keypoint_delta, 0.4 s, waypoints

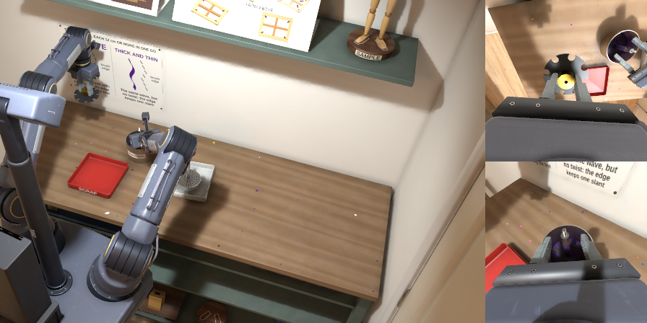R -273 1419 1487, -35 58 74, 91 0 42, 55. L -467 1258 1541, -1 100 0, 88 0 -48, 31. Base. Camera 1520, 6 72 70, 100 -8 0

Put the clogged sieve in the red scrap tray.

R498503503518498510482498494 L499500500475500514529500485 B500501500
